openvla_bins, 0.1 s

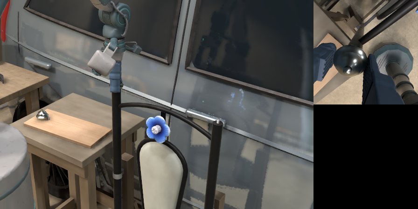R -137 -54 1460, -4 89 45, -1 45 -89, 46. Base. Camera 1623, 3 -89 -46

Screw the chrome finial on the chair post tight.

124 127 129 127 167 147 101 128 128 128
